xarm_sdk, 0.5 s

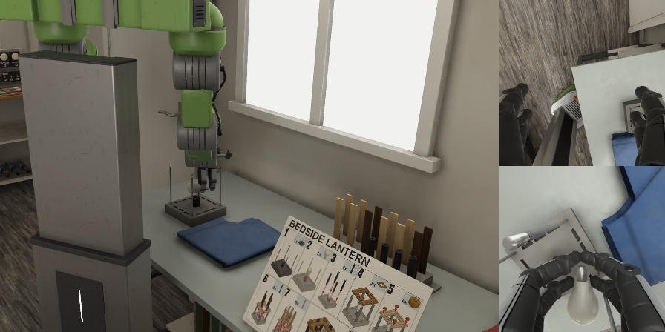R 518 -29 131, 1 0 -100, -83 -56 -1, 0, tips 18 -7 146, 18 6 146, -18 17 147, -18 -17 146. L 469 422 339, 0 -1 -100, 75 -66 0, 126, tips 18 74 147, 18 -74 147, -18 -74 147, -18 74 147. Base. Camera -1012 -714 826, 89 30 -34, 34 -94 4
right.set_servo_cartesian([518.2, -29.3, 130.5, -179.5, 0.0, -56.1])
right.set_gripper_position(0)
right.move_thumb(18.4, -7.4, 146.0)
right.move_index(18.4, 5.7, 146.2)
right.move_middle(-18.4, 17.4, 146.7)
right.move_ring(-18.4, -17.4, 146.4)
left.set_servo_cartesian([469.4, 422.4, 339.1, 179.8, 0.4, 48.8])
left.set_gripper_position(850)
left.move_thumb(18.4, 74.0, 146.6)
left.move_index(18.4, -74.1, 146.5)
left.move_middle(-18.4, -74.1, 146.5)
left.move_ring(-18.4, 74.1, 146.5)
base.move(0.0, 0.0, 0.0)

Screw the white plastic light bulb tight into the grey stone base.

right.set_servo_cartesian([535.2, 16.2, 145.0, -179.9, 0.0, -34.5])
right.move_thumb(18.4, -5.3, 145.1)
right.move_index(18.4, 2.5, 144.9)
right.move_middle(-18.4, 11.8, 145.2)
right.move_ring(-18.4, -11.9, 145.1)
left.set_servo_cartesian([469.7, 422.5, 339.0, 179.9, 0.4, 48.8])
